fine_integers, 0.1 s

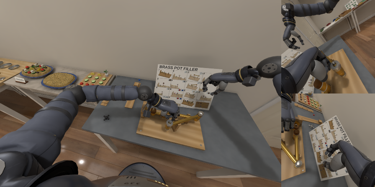R 541 -301 242, 0 0 -100, 70 71 0, 22, tips 15 29 124, 23 66 126, 7 65 125, -10 40 66, -22 39 60. L 394 -119 143, -10 -33 -94, -2 94 -33, 0, tips 21 -44 80, 17 -47 124, 6 -44 74, -10 -40 66, -22 -39 60. Base. Camera 130 11 610, 67 11 -74, 16 -99 0
54129,-30138,24151,-11960,-29037,14,2187,1498,2851,12424,2336,6550,12560,657,6527,12520,-967,3997,6582,-2166,3908,5960,39449,-11895,14280,19,-30002,5074,0,2108,-4387,8027,1736,-4706,12391,602,-4360,7405,-1009,-4032,6616,-2215,-3893,5973,0,0,0

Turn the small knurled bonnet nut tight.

54003,-30047,24248,-11961,-29047,7,2191,1493,2807,12418,2338,6581,12562,681,6574,12547,-970,3990,6581,-2153,3916,5959,37715,-11706,14364,35,-30042,5113,0,2109,-4403,7996,1736,-4706,12491,603,-4353,7406,-1028,-4055,6616,-2234,-3925,5950,-5,0,-8
